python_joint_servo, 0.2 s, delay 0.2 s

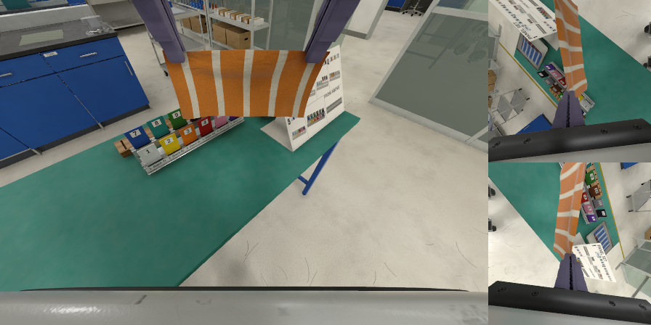R joints 147 31 -106 105 -66 84 -20, 444 -109 435, 47 0 -88, 88 0 47, 2. L joints 136 32 -93 105 -73 92 -17, 446 107 435, 47 0 -88, -88 0 -47, 2. Torso joints 396. Base. Head 0 52. Camera 145 0 537, 62 0 -79, 0 -100 0
right.servo_j([2.565, 0.542, -1.843, 1.841, -1.155, 1.462, -0.352])
right.gripper.move(0.002)
left.servo_j([2.382, 0.554, -1.626, 1.832, -1.278, 1.614, -0.297])
left.gripper.move(0.002)
torso.move(0.396)
base.move(0.000, 0.000, 0.000)
head.move(0.000, 0.908)

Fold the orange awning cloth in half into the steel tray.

right.servo_j([2.566, 0.541, -1.843, 1.840, -1.155, 1.464, -0.350])
right.gripper.move(0.001)
left.servo_j([2.382, 0.556, -1.625, 1.834, -1.279, 1.613, -0.297])
left.gripper.move(0.001)
base.move(0.000, 0.000, -0.256)
